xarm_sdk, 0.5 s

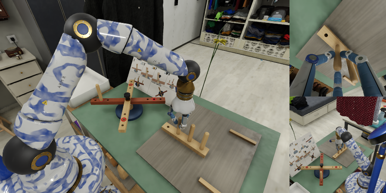R 524 -173 925, -1 -1 -100, 29 -96 1, 15, tips 0 -16 147, 13 8 147, -14 8 147. Base. Camera 127 -372 1419, 54 56 -63, 70 -72 -4
arm.set_servo_cartesian([524.2, -173.3, 924.9, 179.7, 0.5, 17.1])
arm.set_gripper_position(91)
arm.move_thumb(0.0, -15.9, 146.6)
arm.move_index(12.9, 7.5, 147.4)
arm.move_middle(-13.8, 8.0, 147.3)
base.move(0.0, 0.0, 0.0)

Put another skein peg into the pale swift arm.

arm.set_servo_cartesian([524.3, -173.3, 924.7, 179.7, 0.5, 17.1])
arm.set_gripper_position(1)
arm.move_thumb(0.0, -6.7, 141.4)
arm.move_index(0.6, -0.2, 139.8)
arm.move_middle(-0.7, 0.5, 139.6)
base.move(0.2, 0.1, 0.0)
